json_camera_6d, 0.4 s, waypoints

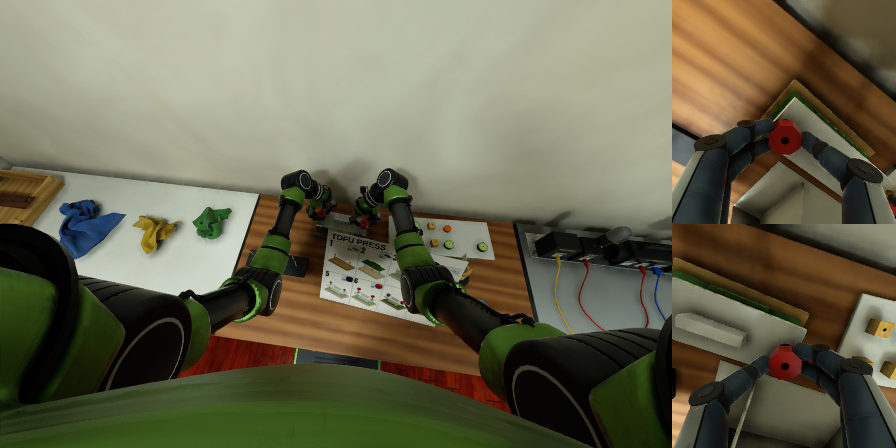R 108 -5 967, 1 48 88, 97 -20 10, 24, tips 0 -21 145, 12 18 146, -12 22 146. L -56 -40 986, -1 48 88, 93 -31 18, 26, tips 0 24 144, 12 -19 146, -12 -18 146. Base. Camera 956, 0 -47 -88
{"right": {"position": [0.108, -0.005, 0.967], "rotation": [-0.225, -0.853, 0.470, 0.974, -0.202, 0.100], "gripper": 0.024, "thumb": [0.000, -0.021, 0.145], "index": [0.012, 0.018, 0.146], "middle": [-0.012, 0.022, 0.146]}, "left": {"position": [-0.056, -0.040, 0.986], "rotation": [-0.359, -0.820, 0.447, 0.933, -0.312, 0.177], "gripper": 0.026, "thumb": [0.000, 0.024, 0.144], "index": [0.012, -0.019, 0.146], "middle": [-0.012, -0.018, 0.146]}, "base": [0.000, 0.000, 0.000]}

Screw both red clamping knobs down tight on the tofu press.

{"right": {"position": [0.108, -0.006, 0.967], "rotation": [0.582, -0.717, 0.385, 0.813, 0.511, -0.279], "gripper": 0.010, "thumb": [0.000, 0.001, 0.135], "index": [0.012, 0.002, 0.139], "middle": [-0.012, 0.003, 0.139]}, "left": {"position": [-0.057, -0.040, 0.985], "rotation": [0.468, -0.777, 0.422, 0.884, 0.413, -0.219], "gripper": 0.011, "thumb": [0.000, 0.009, 0.140], "index": [0.012, -0.008, 0.143], "middle": [-0.012, -0.006, 0.142]}, "base": [0.000, 0.000, 0.000]}
